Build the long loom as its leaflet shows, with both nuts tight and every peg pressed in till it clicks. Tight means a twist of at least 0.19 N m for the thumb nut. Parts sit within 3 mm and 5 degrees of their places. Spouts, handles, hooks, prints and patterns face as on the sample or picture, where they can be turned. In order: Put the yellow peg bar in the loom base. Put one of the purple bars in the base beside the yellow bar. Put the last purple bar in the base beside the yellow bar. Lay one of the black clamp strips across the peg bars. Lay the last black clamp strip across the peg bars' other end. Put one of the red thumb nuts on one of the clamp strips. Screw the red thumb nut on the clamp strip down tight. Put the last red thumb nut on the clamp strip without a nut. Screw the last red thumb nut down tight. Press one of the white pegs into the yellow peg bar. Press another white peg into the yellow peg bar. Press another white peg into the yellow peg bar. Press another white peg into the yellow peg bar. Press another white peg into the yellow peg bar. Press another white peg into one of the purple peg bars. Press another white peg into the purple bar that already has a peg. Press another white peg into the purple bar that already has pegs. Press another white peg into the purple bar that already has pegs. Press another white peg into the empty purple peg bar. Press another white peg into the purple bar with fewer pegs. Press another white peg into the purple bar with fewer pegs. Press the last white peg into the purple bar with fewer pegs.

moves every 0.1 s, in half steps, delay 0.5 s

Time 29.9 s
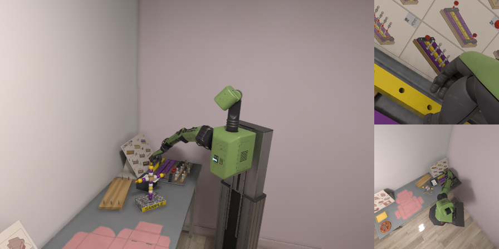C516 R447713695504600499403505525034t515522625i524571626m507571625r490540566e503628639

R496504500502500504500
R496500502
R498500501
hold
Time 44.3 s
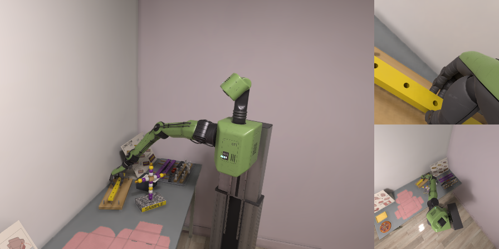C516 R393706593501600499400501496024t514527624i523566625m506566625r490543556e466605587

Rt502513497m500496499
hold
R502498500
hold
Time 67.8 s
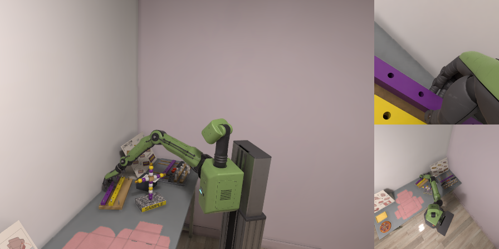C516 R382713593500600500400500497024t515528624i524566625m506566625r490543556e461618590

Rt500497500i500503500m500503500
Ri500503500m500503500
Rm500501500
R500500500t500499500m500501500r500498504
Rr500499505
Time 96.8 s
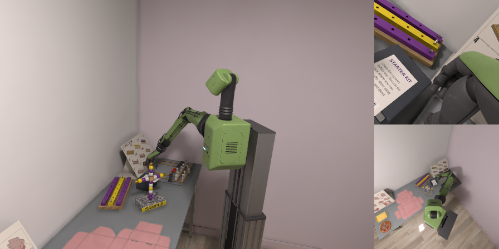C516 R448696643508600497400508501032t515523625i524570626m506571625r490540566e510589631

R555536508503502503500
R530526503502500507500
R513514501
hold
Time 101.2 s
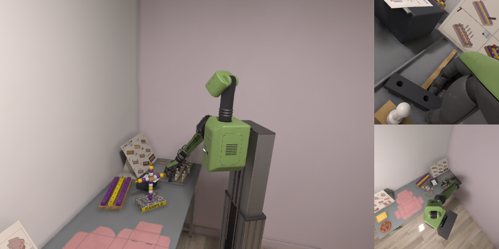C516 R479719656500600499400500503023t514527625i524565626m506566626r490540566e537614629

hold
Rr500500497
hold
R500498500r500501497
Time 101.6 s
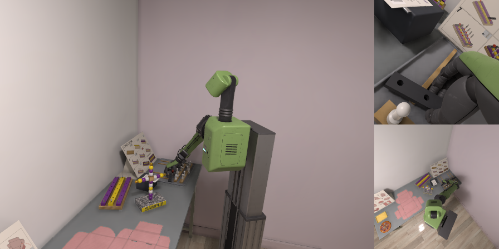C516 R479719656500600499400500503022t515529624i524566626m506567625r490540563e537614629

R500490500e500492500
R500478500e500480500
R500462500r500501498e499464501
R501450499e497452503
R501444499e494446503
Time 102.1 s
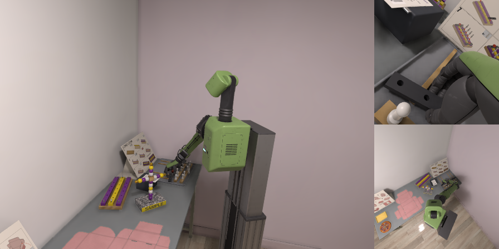C516 R479719656500600499400500503022t515529624i524565625m506566625r490540559e537614629

R500448497e497452503
R501450496e499454501
R503452497e500456500
R501454499e500458500
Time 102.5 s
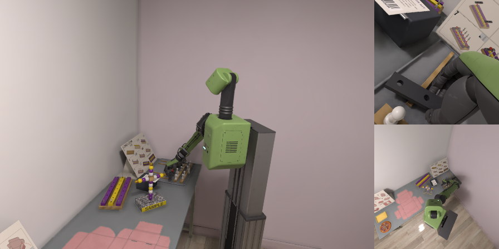C516 R479714656501600499400501503022t515529624i524565625m506566625r490542557e537609629

R501454499e500458500
R503458497e503462497
R503470497e507472496
R501486499e506488497
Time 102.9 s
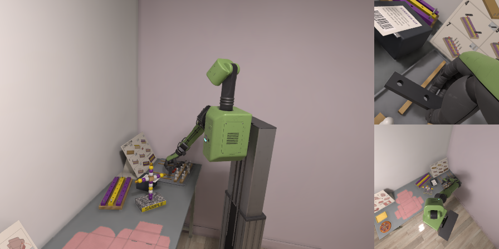C516 R479703656502600498400502503022t515529624i524565625m506566625r490542556e536598630

hold
hold
hold
hold
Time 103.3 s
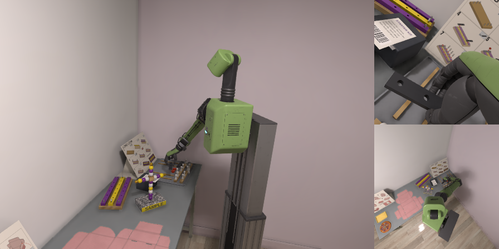C516 R479693656501600499400501503022t515529624i524565625m506566625r490542556e537588629

hold
B500500506
B500500518
R499498499 B499500534
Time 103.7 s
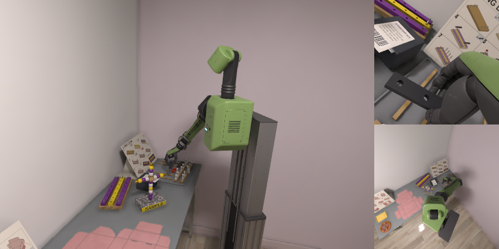C516 R480692656500600499400500503022t515529624i524565625m506566625r490542556e537587629

B499500547
R496498496 B498500558
B498500566
B498500570
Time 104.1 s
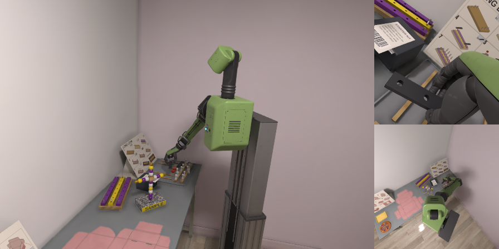C516 R478692655500600499400500502022t515529624i524565625m506566625r490542556e537587629

Rm500494497r499501500 B499500572
B499500571
B498500567
B498500560
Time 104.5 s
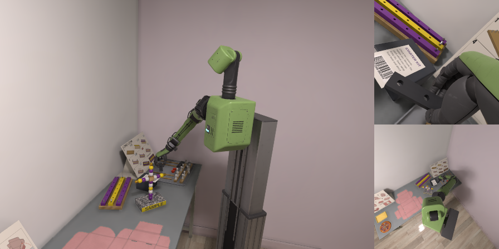C516 R457692641501600499401501487022t515529624i524565625m506566625r490542556e522587625

B499500550
B499500538
R501500502 B499500525
B500500511
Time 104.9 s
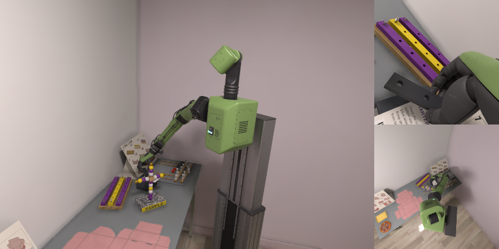C516 R432692616501600500406501466021t515529624i524565625m507566624r489543556e499586615

R501500504
hold
R500500500498500501500
hold
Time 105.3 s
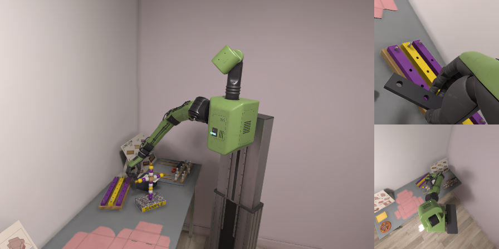C516 R420692597501600500412501453021t515529624i524565625m507566624r489543556e484586604

hold
R486496502501506502500
R470492502499514504500
R446490501498528509500
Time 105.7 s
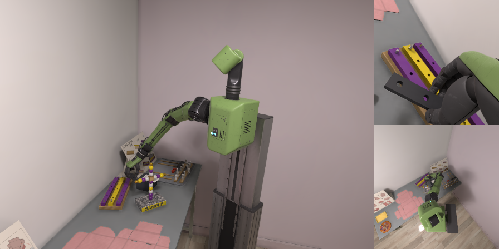C516 R419692596501600500412500452021t515529624i524565625m507566624r489543556e482587603

R426488496499540513500
R415486481498548515500
R412484469499554519500
R416480462502558520500
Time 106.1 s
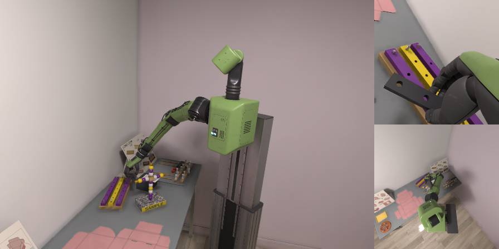C516 R417691597500600499411499455021t515529624i524565625m507566624r489543556e482587602

R422476460504558520500t502511497m499495499
R433474461503558518500
R443474460502558514500
R461480459500560508500
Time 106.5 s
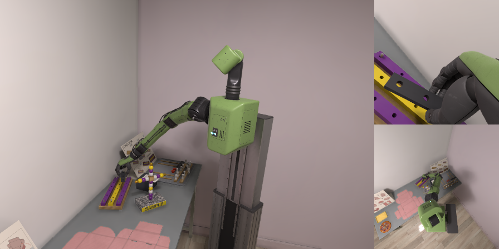C516 R403689595491600499402491480021t515529624i524565625m507566624r489543556e480590600

R478488460498562501500
R499498459493562496500
R516510454490560493500
R529522448487560489500
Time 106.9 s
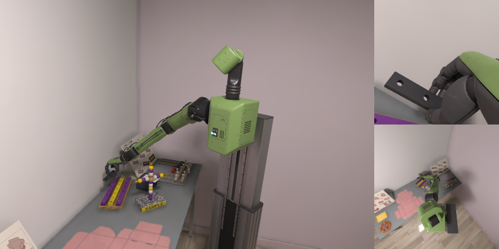C516 R384683586477597508407476528022t515529624i524565625m506566625r489543556e477598593

R537532448484560488500
R545538446483560490500
R547542447484558494500
R544540452487554498500
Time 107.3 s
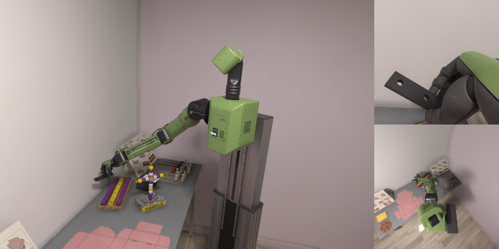C516 R381682577483597514430478568022t515529624i524565625m506566625r489543556e472611579

R537534456490548501500
R525524464492534502500
R516514475495522504500
R509506487499512502500t500511497
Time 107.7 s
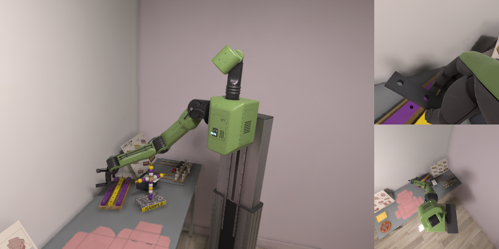C516 R390690565495600507467492594022t515529624i524565625m506566625r489543556e468619562

R503502497
hold
hold
hold
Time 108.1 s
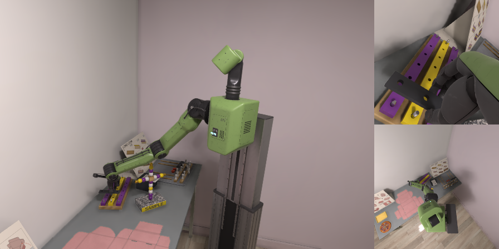C516 R397697556496600501497499600022t515529624i524565625m506566625r489543556e466622550

hold
R500504500
R500518500e500518500
R499532498e500536500
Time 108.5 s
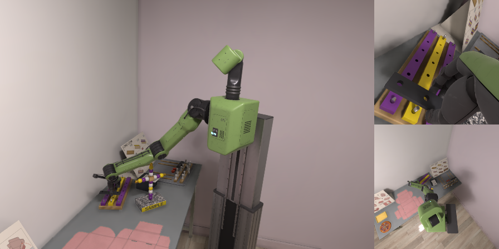C516 R398697555495600501501499600022t515529624i524565625m506566625r489543556e466622549

R499538498e500540500
R498530499e500530500
R500516500500500500500
hold
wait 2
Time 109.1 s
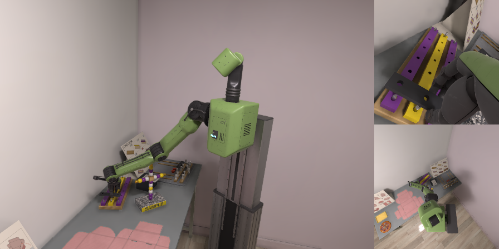C516 R398701555495600501501499600022t515529624i524565625m506566625r489543556e466626549

hold
R501504502499500498500
R503506503501498496500
R505506503501498496500
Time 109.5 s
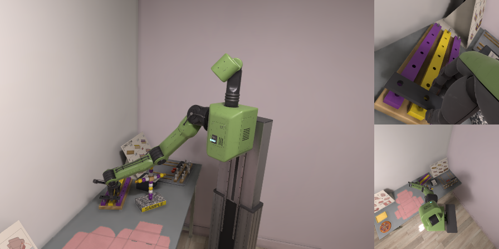C516 R397705555495600501501499600022t515529624i524565625m506566625r489543556e466630549

R505506505
R503510503499500498500
R501512502
hold
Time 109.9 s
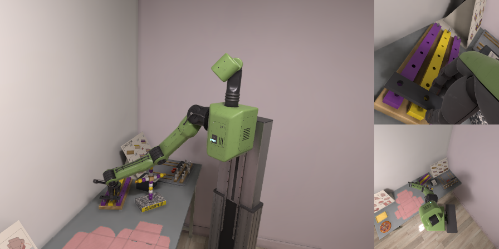C516 R398706555496600501501499600022t515529624i524565625m506566625r489543556e466630548

R501502498500500500500
hold
hold
hold
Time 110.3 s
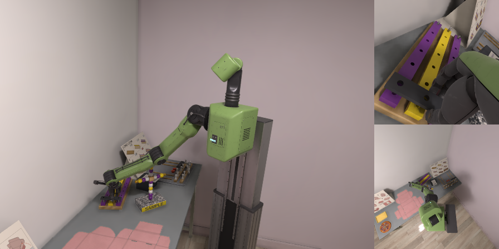C516 R399707556498600501500499600022t515529624i524565625m506566625r489543556e466630548

hold
R498500501
hold
hold
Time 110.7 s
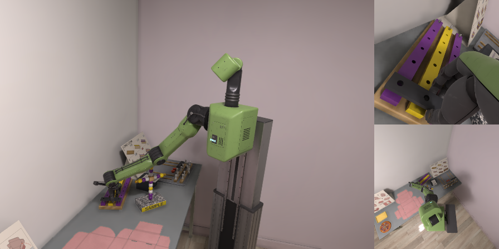C516 R399708556498600500500500600022t515529624i524565625m506566625r489543556e465630547

hold
R499504498
R499512498e500514500
R499518498e501522502
R500516500e501516502
Re500504500
hold
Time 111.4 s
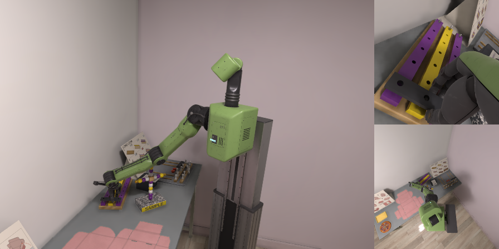C516 R398708556499600500500500600022t515529624i524565625m506566625r489543556e465630547

hold
R500502500t501506499i500497499m500498499
Rt501500500i500501500m500499500
Rt500498500i500502500m500502500
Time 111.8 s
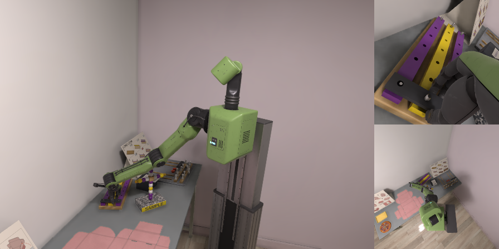C516 R398711556499600500500500600022t514529624i524565625m506566625r489543556e465633547

Rt500498500i500503500m500503500
Rt500497500i500504500m500504500
Rm500502500
hold
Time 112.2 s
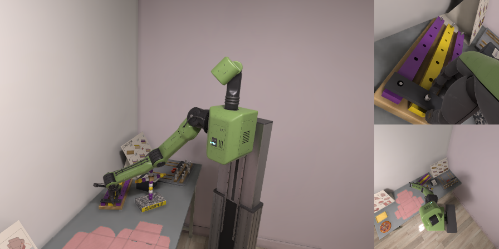C516 R398711556498600500500500600022t514528624i524565625m506566625r489543556e465633547

Ri500503501
R500498500i500503501
R500490500e500488500
R500474500e499472498
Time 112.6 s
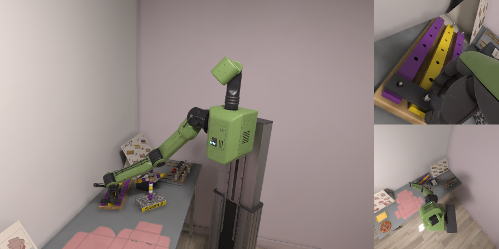C516 R398711556498600500500500600028t514525625i524567625m506569625r489543556e465633547

R500458500r500498505e501462502
R502450499r501497506e504460505
R502450499r501498507e501458504
R502452499r501499506e501456502
R501462502t501500500r500500504e499456498
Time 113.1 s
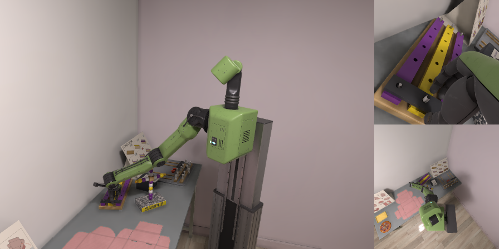C516 R398710556499600500500500600031t514524625i524570625m506570625r489543556e465633547

R501480502e498468494
Rm500501500e499488496
hold
hold
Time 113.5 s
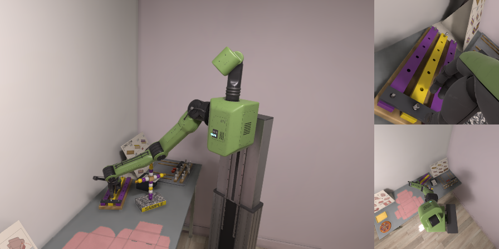C516 R398699555498600501500499600031t514524625i524570625m506570625r490540562e466623547

hold
B500500501
B500500507
B500500519
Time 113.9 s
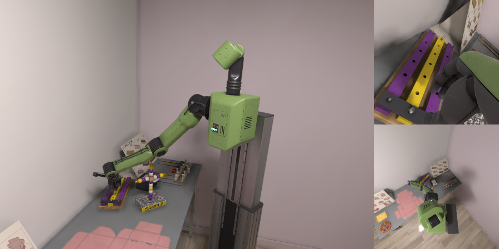C516 R399695556498600500500500600031t515524625i524570625m506570625r490540565e465617547

R499498496 B500500533
B500500545
R501498496 B500500555
B500500563
B500500569
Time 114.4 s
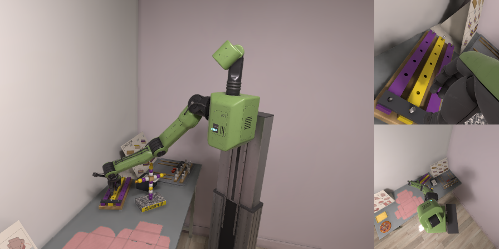C516 R398695555498600500499500600032t515524625i524570625m506571625r490540565e465617546

R502500498500498500500 B500500573
B500500574
R500500498500500500500 B500500573
R500498500 B500500570
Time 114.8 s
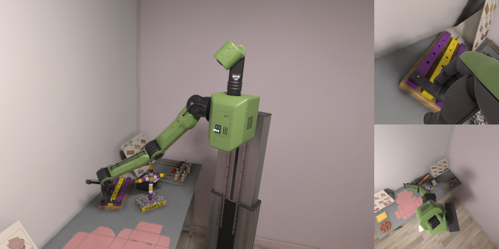C516 R394695533498600500487500599032t515524625i524570625m506571625r490540565e462617534

B500500564
B500500556
R500500502 B500500545
B500500534
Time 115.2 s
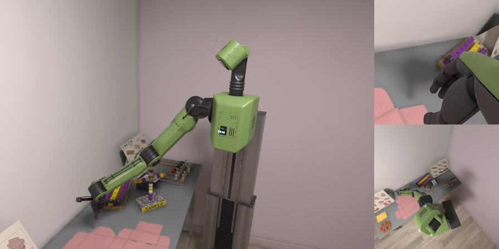C516 R394695496499600499465500593032t515524625i524570625m506571625r490540565e460617512

R499500502 B500500521
R499500502 B499500509
R499500504 B492500501
B479500499
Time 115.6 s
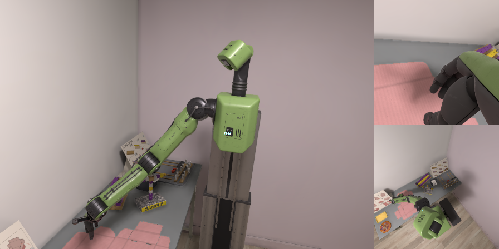C516 R401695463499600499447500585032t515524625i524570625m506571625r490540565e462617492

B464500500
B452500500
B445500501
B443500501
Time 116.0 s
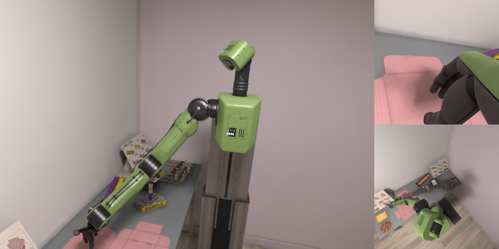C516 R405695452499600499441500581032t515524625i524570625m506571625r490540565e464617485

B445500502
R499502496 B452500501
B463500501
B477500501
